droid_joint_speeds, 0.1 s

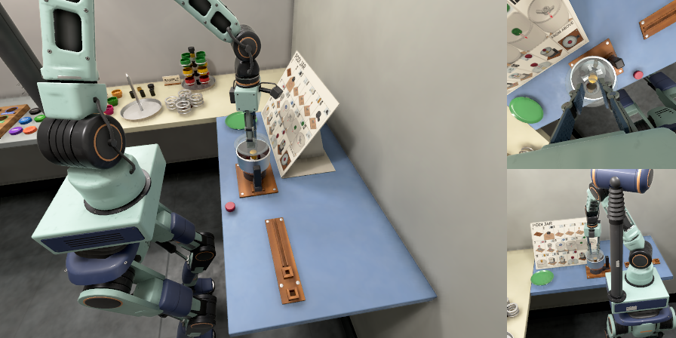R joints -72 26 -50 122 29 45 19, 375 199 969, 0 1 -100, -25 -97 -1, 35. Torso joints 387. Base. Camera 320 -415 1435, 6 71 -70, 99 -14 -5

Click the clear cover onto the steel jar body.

[0.00, -0.01, -0.01, 0.01, -0.01, 0.00, 0.00, 0.78, 0.000, 0.000, 0.000, 0.00]
